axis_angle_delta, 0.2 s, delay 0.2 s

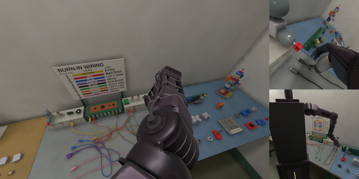R 163 -564 76, 8 -7 -99, -68 -73 0, 23, tips 12 21 105, 20 58 105, 5 57 105, -8 34 55, -18 33 50. Base. Head -60 46. Camera 90 -74 794, 35 -60 -72, -87 -50 0

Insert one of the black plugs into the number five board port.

position: 0.4 -1.9 -5.1; rotation: -0.29 0.95 -0.12 0.4; gripper: 2.5; thumb: 0.0 -0.1 0.0; index: 0.0 0.1 0.0; middle: 0.0 0.1 0.0; ring: 0.0 0.0 0.1; little: 0.1 0.0 -0.1
base: 0.0 0.0 0.0
head: 0.1 0.0
